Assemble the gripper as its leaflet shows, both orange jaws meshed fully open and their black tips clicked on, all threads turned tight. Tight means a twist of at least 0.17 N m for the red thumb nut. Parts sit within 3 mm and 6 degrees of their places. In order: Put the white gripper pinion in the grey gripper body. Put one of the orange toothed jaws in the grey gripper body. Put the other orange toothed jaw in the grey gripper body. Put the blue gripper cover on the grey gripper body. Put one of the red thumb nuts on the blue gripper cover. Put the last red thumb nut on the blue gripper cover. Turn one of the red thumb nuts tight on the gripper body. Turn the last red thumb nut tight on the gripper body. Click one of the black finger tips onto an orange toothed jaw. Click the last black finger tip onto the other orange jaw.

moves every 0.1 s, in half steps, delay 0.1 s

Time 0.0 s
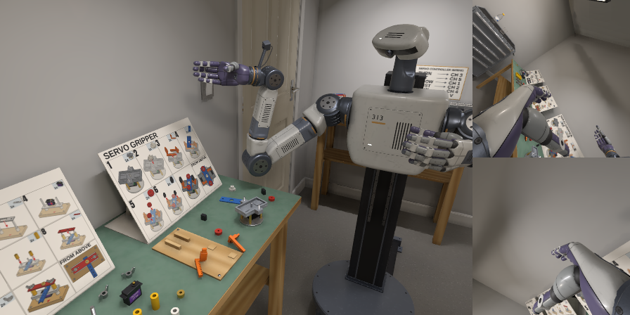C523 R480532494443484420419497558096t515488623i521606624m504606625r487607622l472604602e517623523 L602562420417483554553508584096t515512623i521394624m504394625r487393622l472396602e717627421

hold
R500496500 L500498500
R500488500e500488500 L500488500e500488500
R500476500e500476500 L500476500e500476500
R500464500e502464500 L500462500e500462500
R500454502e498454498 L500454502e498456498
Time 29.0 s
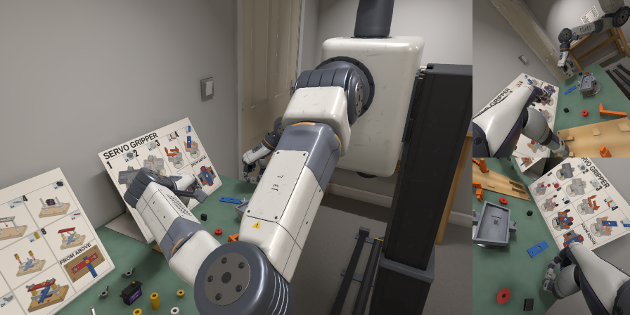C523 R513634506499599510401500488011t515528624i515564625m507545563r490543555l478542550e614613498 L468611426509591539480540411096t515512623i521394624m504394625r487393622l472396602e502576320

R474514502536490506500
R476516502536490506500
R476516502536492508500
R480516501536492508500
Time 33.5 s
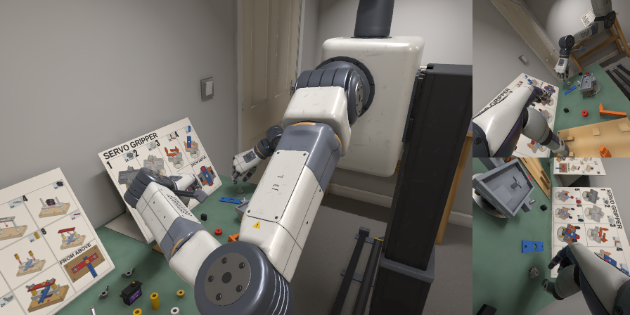C523 R501637510479589541411500454011t515528624i516565625m506544573r490540565l479539559e612608514 L468611426509591539480541411096t515512623i521394624m504394625r487393622l472396602e502576320

R497490507473490486500l500500501
R497496505475490486500
R498500502482492489500
R500502500491496493500
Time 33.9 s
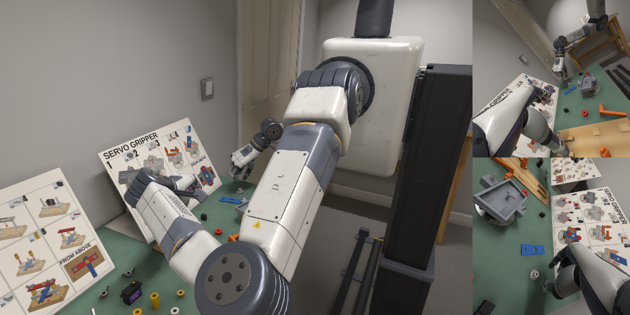C523 R501636510485596524415500448015t515526625i515568626m506543574r490540566l479539560e608604522 L468611426509591539480540411096t515512623i521394624m504394625r487393622l472396602e502576320

hold
R500500500
hold
hold
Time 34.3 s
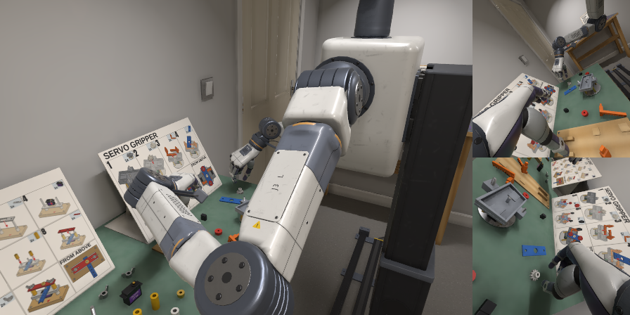C523 R501636510486597522415500447015t515526625i515568626m506543574r490540566l479539560e607603524 L468611426509591539480541411096t515512623i521394624m504394625r487393622l472396602e502576320

hold
R500516500500496500500
R500532498500494500500
R500542498500494500500
R500540500500496500500
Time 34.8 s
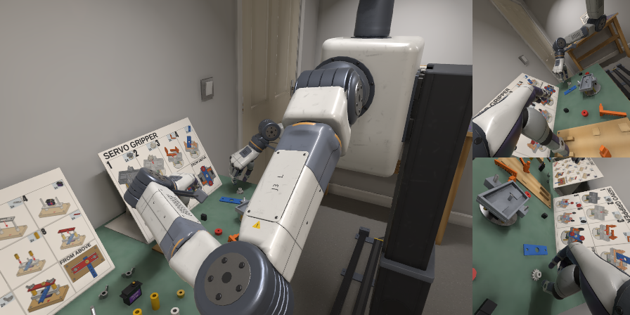C523 R501639510486597522416500445015t515526625i515568626m506543574r490540566l479539560e607603524 L468611426509591539480541411096t515512623i521394624m504394625r487393622l472396602e502576320

R500532500e504506489
R500524500500498500500e502506489
R500512500
hold
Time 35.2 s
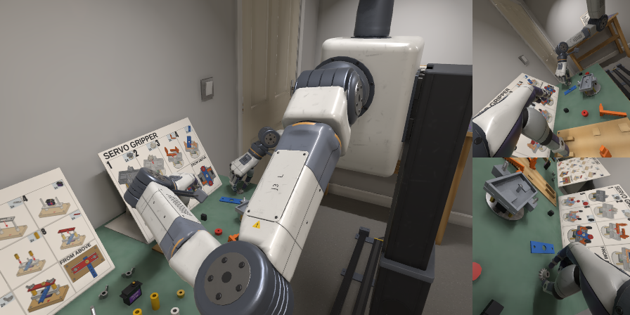C523 R501645510486597521417500444015t515526625i515568626m506543574r490540566l479539560e607604522 L468611426509591539480540411096t515512623i521394624m504394625r487393622l472396602e502576320

hold
R500500500t500507500i501493500
hold
Rt500507500i501493500
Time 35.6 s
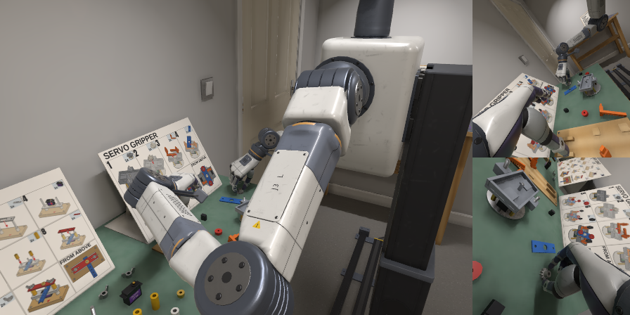C523 R501646510485597521417500444010t515529625i515565626m506543574r490540566l479539560e608604522 L468611426509591539480540411096t515512623i521394624m504394625r487393622l472396602e502576320

Rt500506500i500493500
Rt500505500i500493500
Rt500500499i501492499
Rt500505498i501494498l500500499
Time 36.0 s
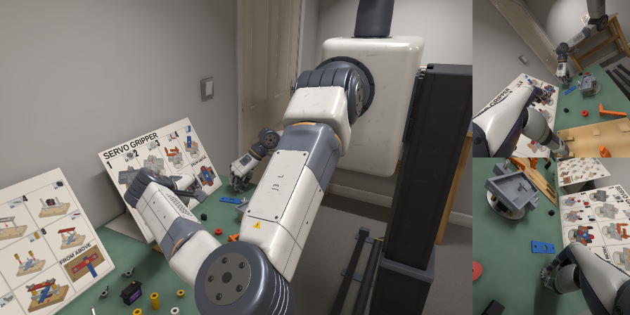C523 R501646510485597521417500444003t515533625i515559627m506544574r490540566l479539560e608604522 L468611426509591540480541411096t515512623i521394624m504394625r487393622l472396602e502576320

Rt501510497i502491497m500500498r500500498l500500498
Rt502516495i502489495m500500497r500500497l501500497
Rm500500497
Ri502488496m500500497r500500497l501501497
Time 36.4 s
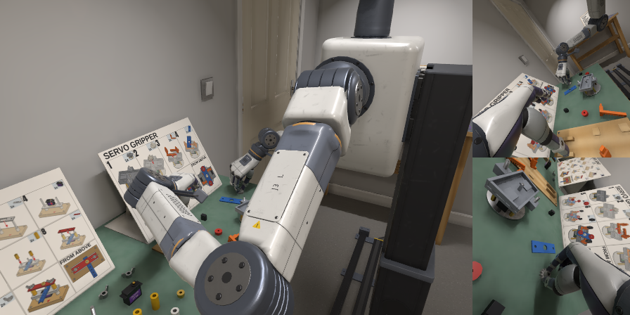C523 R501646510485597521417500444001t515534624i516557626m506544572r490540564l479539558e608604522 L468611426509591539480541411096t515512623i521394624m504394625r487393622l472396602e502576320

Rt501512496m500500497r500500497
Ri502486495m500500497r500500497l500500498
R500498500m500500497r500500497l500500498
R500492500t502510497i502488496m500500497l500500498
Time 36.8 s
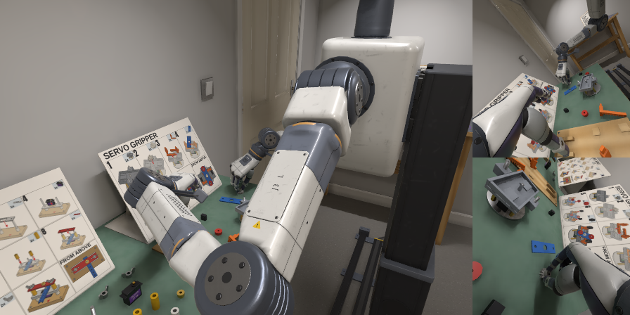C523 R501646510485597521417500444001t515535624i516557626m506544568r490540561l479540555e608604522 L468611426509591539480541411096t515512623i521394624m504394625r487393622l472396602e502576320

R500482500t501507499i501492498m500500497r500501497l500501498
R500472500t501506499i501494498r499501499
R500464500r499502500l500501500
R500460500t501507498m500500501r500501501
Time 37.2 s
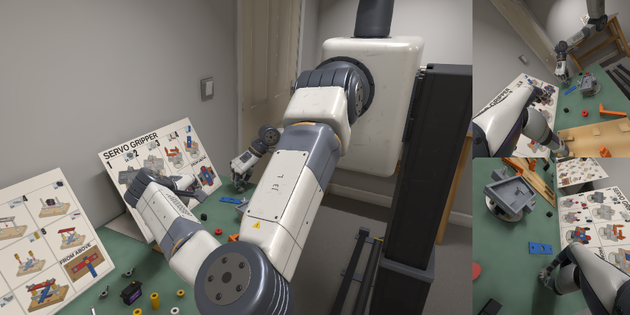C523 R501642510485597521417500444002t515534625i516557626m507544565r490541558l479541553e607604523 L468611426509591539480541411096t515512623i521394624m504394625r487393622l472396602e502576320

R498472500l500500501
R500488500
R500498500
hold
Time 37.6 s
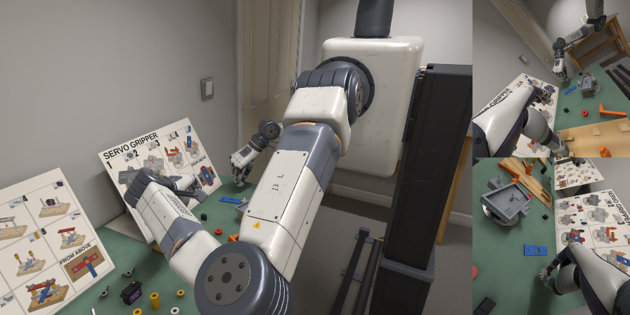C523 R501637510485597521417500444002t515534625i516558626m507544566r490542559l478541554e606603524 L468611426509591539480541411096t515512623i521394624m504394625r487393622l472396602e502576320

hold
R502480489500488500500
R506462477500478500500
R511450454500470502500
R515452431500468500500
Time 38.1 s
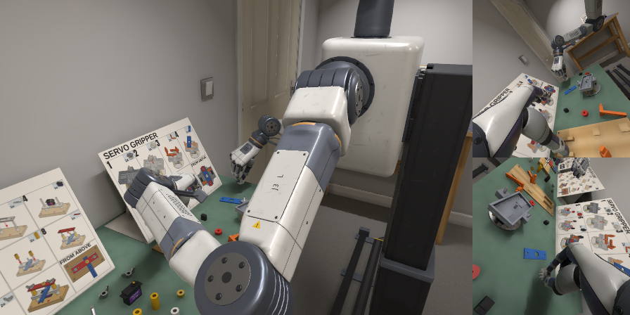C523 R502633507483597520423500436002t515534625i516558626m507544566r490542559l478541554e606602526 L468611426509591539480540411096t515512623i521394624m504394625r487393622l472396602e502576320

R518456412500466500500
R521464405500466500500i501493498
R520472403500464500500e475512486
R520478403498464500500e473514482
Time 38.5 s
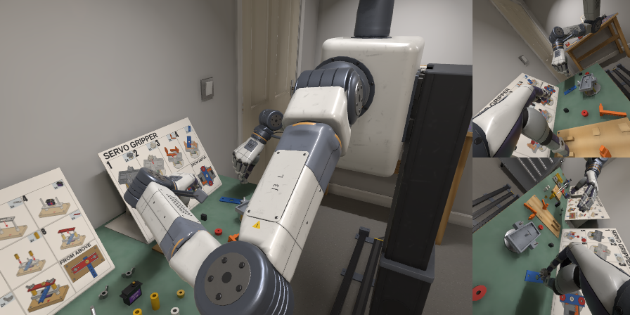C523 R505624490478596516440500420002t515534625i516558626m507544566r490542559l478541554e602601528 L468611426509591539480540411096t515512623i521394624m504394625r487393622l472396602e502576320

R521486405498466500500e470514481
R519494410498466500500e470514481
R518512424500466500500
R513524443498468500500
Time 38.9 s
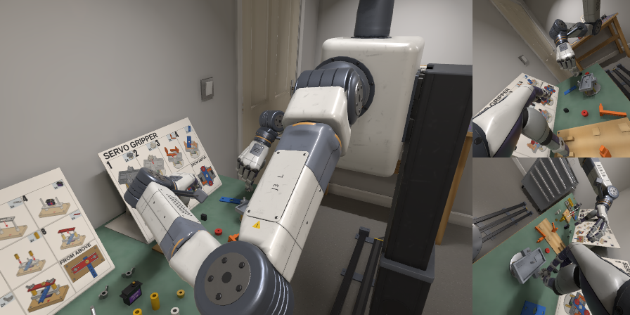C523 R509622471475596510460499408002t515534625i516558626m507544566r490542559l478541554e596604524 L468611426509591539480540411096t515512623i521394624m504394625r487393622l472396602e502576320

R507534468498478500500
R502532489
R500522500500496500500
hold
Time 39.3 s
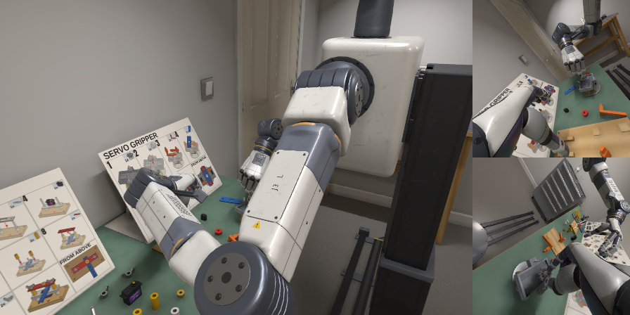C523 R510628465474596506472499404002t515534625i516558626m507544566r490542559l478541554e595605522 L468611426509591539480540411096t515512623i521394624m504394625r487393622l472396602e502576320

R500502500
hold
hold
R502500500500502500500
hold
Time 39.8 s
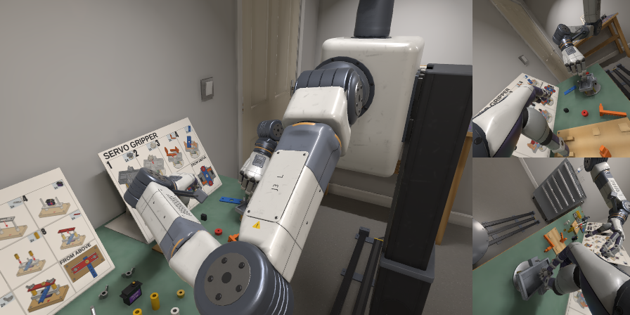C523 R510629465474596506473499404002t515534625i516558626m507544566r490542559l478541554e595605522 L468611426509591539480541411096t515512623i521394624m504394625r487393622l472396602e502576320

R502502498502502500500
R500504498
R500506498
R500508500
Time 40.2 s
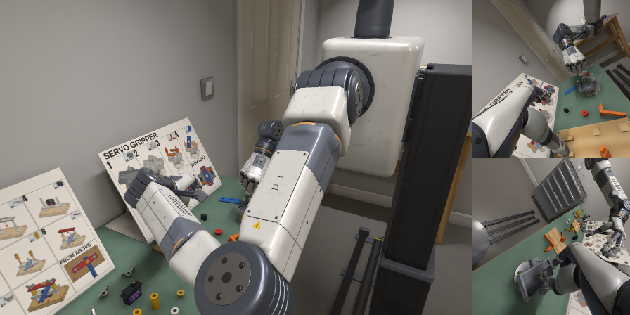C523 R510629465474596507472500404002t515534625i516558626m507544566r490542559l478541554e596605522 L468611426509591539480541411096t515512623i521394624m504394625r487393622l472396602e502576320

R500510502
R500512502
R500512500
R500514500
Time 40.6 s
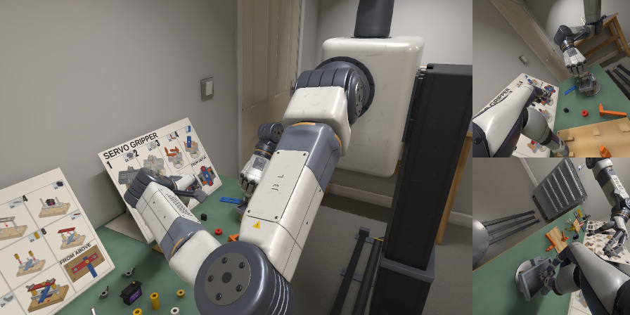C523 R510631465474596507472500404002t515534625i516558626m507544566r490542559l478541554e596605522 L468611426509591539480541411096t515512623i521394624m504394625r487393622l472396602e502576320

R500514500
R500512500
hold
hold
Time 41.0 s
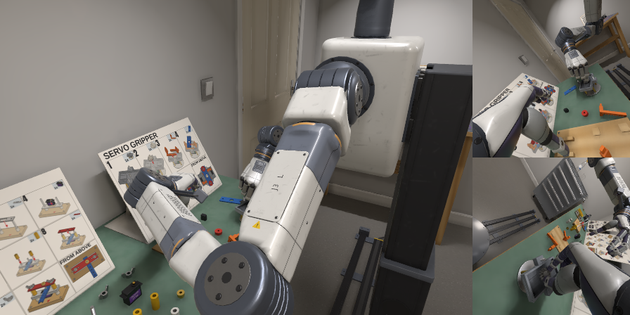C523 R510634465474596507472500404002t515534625i516558626m507544566r490542559l478541554e597606521 L468611426509591539480541411096t515512623i521394624m504394625r487393622l472396602e502576320

R500502500
hold
hold
Rt500503499i500496499
Rt500501500i500501500
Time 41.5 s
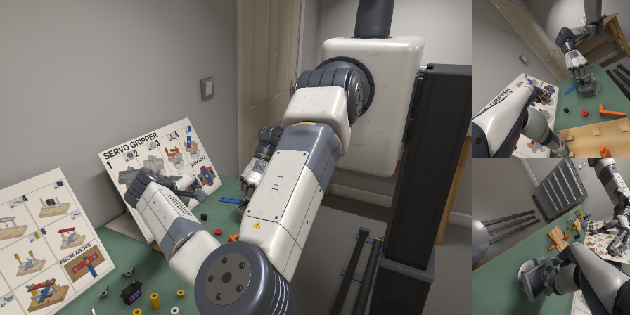C523 R510634465474596507472499404002t515534625i516558626m507544566r490542559l478541554e597606521 L468611426509591539480541411096t515512623i521394624m504394625r487393622l472396602e502576320

Rt500498500i500502500
Rt500496500i499505500
Rt500493500i499509500m500500502r500499502l500500501
Ri499509500r500500502l501498503
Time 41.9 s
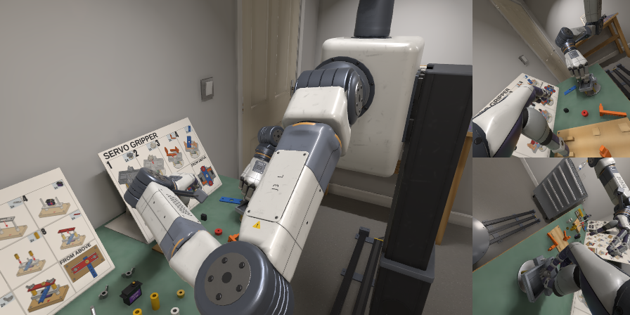C523 R511634465474596507472500404006t515531625i516560626m507544567r490542559l478541554e597606521 L468611426509591539480541411096t515512623i521394624m504394625r487393622l472396602e502576320

Rt500498500i499507499m500500502r500500502
R500500500i500501500m500500502r500500502l501499503
R500488500i500498500m500500502l500500502
R500468500t500501500m500500502r500500502l500500502
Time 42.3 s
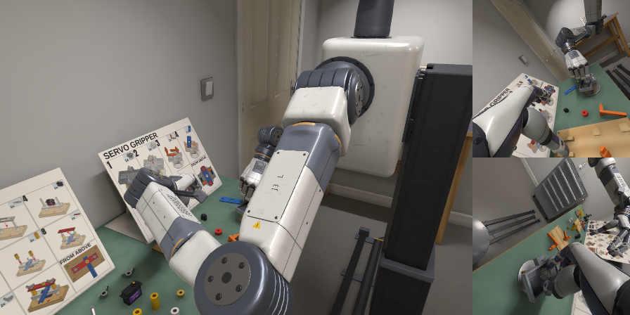C523 R511634465474596507472500404013t515527625i515568626m507544569r490541562l479539557e597606521 L468611426509591539480541411096t515512623i521394624m504394625r487393622l472396602e502576320

R500450500m500500502r500500502l500500502
R500442500m500500502
R500452500m499500502r500500502
R500474500m499500502r500499501
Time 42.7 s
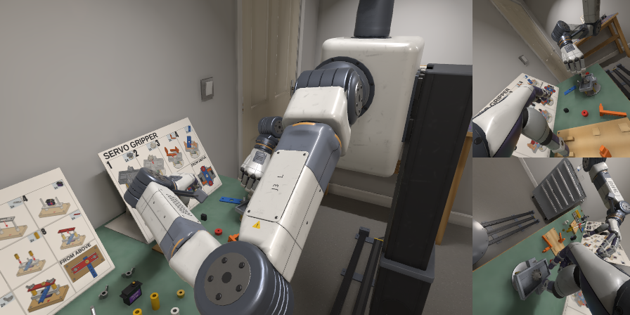C523 R511624465474596507472500404011t515528625i515566626m507544572r490541564l479539559e594605523 L468611426509591539480541411096t515512623i521394624m504394625r487393622l472396602e502576320

R500494500m500500502
Rm500500502r500499501
hold
R500500498500496502500
R497504492503484504500
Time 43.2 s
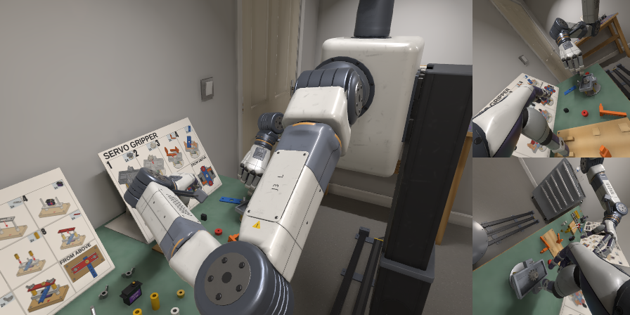C523 R511622465474596507472500404011t515528625i515566626m506543574r491540566l479539559e593604523 L468611426509591539480540411096t515512623i521394624m504394625r487393622l472396602e502576320

R494506487507472507500e478498502
R490508479510464509500e469498499
R487508472510462511500
R484508464508462511500
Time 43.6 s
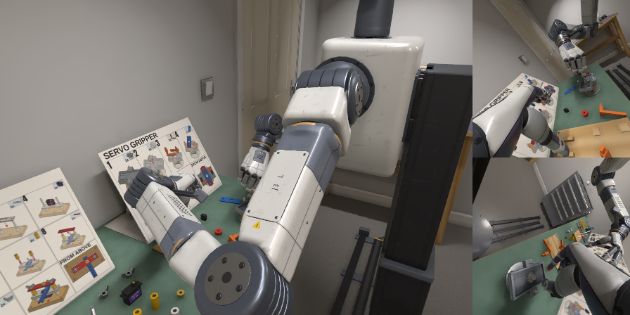C523 R509624462468594506491503401011t515528625i515566626m506543574r491540566l479539559e589604524 L468611426509591539480540411096t515512623i521394624m504394625r487393622l472396602e502576320

R484510462508462511500
R483510458506460513500
R481508459506460513500
R481508457504462513500
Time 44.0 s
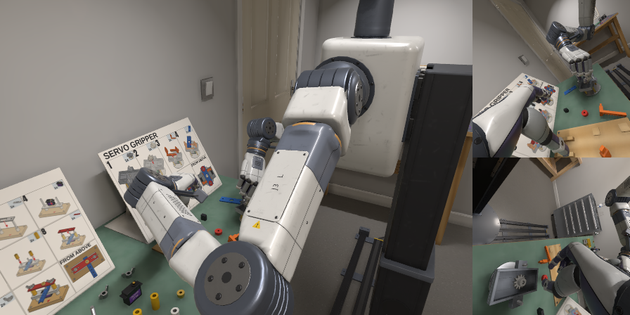C523 R505625454459591501517509402011t515528625i515566626m506543574r491540566l479539559e581603522 L468611426509591539480540411096t515512623i521394624m504394625r487393622l472396602e502576320

R481510457504462513500
R481512459502462514500
R479514461502462514500
R482516464500462514500
